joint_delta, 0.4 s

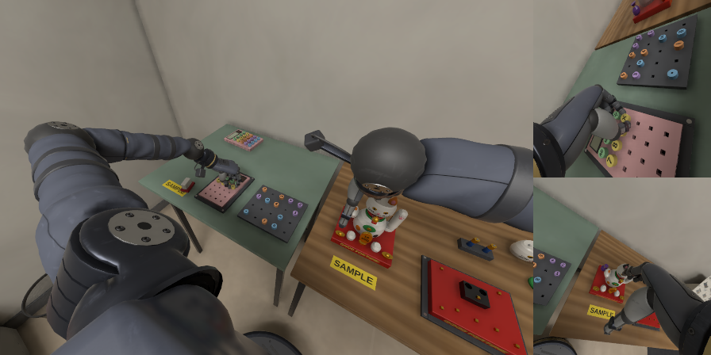R joints 107 5 -90 110 -110 95 -76, 433 85 270, 0 0 -100, 100 0 0, 96, tips 15 -12 123, 21 106 124, 4 106 125, -13 107 122, -28 104 102. L joints 48 93 -80 90 136 -34 -69, 417 523 36, 2 -1 -100, -83 56 -3, 4, tips 15 -34 124, 15 -61 125, 7 -45 63, -10 -43 55, -22 -42 51. Torso joints 686. Base. Camera 111 56 601, 53 49 -69, 67 -74 0

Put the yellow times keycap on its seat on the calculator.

L500501501501499499501505t500503500i500496500m500500500r500500500l501501501 B500500500
